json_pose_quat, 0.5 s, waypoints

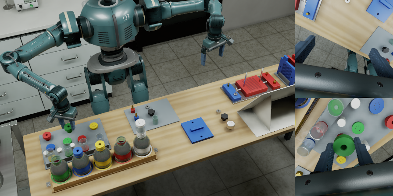R 417 -339 963, 0 1 -100, -55 -83 -1, 40. L 371 420 1119, 1 0 -100, 29 -96 1, 110. Base. Camera 1576 -302 2169, -69 22 -69, 33 94 -3
{"right": {"position": [0.417, -0.339, 0.963], "rotation": [0.004, -0.957, 0.289, 0.000], "gripper": 0.040}, "left": {"position": [0.371, 0.420, 1.119], "rotation": [0.002, 0.989, 0.148, 0.004], "gripper": 0.110}, "base": [0.000, 0.000, 0.000]}

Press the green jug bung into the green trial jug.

{"right": {"position": [0.545, -0.402, 1.005], "rotation": [0.000, -0.957, 0.289, 0.001], "gripper": 0.032}}
